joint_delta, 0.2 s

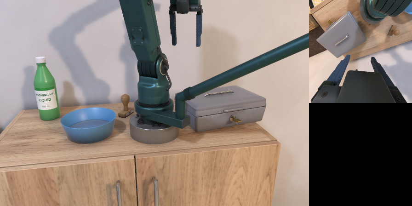R joints -4 -26 105 5 87 168, 163 -10 251, 23 10 -97, -28 96 3, 66. Camera -577 -439 360, 75 57 -34, 60 -80 -3

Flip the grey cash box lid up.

R562533489520496377499
